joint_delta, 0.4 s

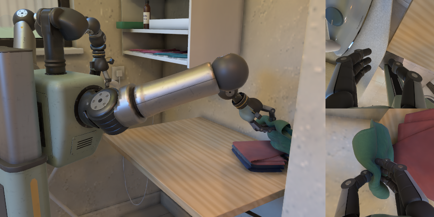R joints 134 59 -132 105 -75 -31 -8, 628 -514 138, 57 -53 -63, -46 43 -77, 9, tips 0 -19 144, 23 -2 145, 0 7 145, -23 1 144. L joints -22 141 47 115 -76 45 -117, 451 252 215, 4 0 -100, 1 -100 0, 40, tips 0 30 145, 23 -28 147, 0 -28 147, -23 -28 147. Torso joints 548. Camera -492 -871 499, 76 60 -26, 62 -78 1

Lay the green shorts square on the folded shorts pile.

R498498502515487503518491t500528485i500486492m500487495r500489495 L500500500500500500500501t500500499i500500500r500500500
